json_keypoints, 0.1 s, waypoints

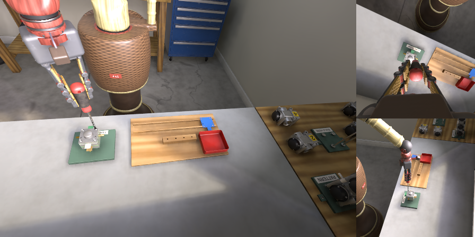R 589 -15 253, -2 2 -100, -49 87 2, 31. Camera 952 172 601, -61 17 -77, 12 98 13
{"arm": {"points": [590.9, -17.1, 372.5, 601.3, -37.2, 252.0, 576.2, 6.8, 253.1]}}

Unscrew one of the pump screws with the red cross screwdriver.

{"arm": {"points": [593.0, -13.7, 371.0, 610.7, -20.3, 250.6, 570.9, -8.2, 251.3]}}
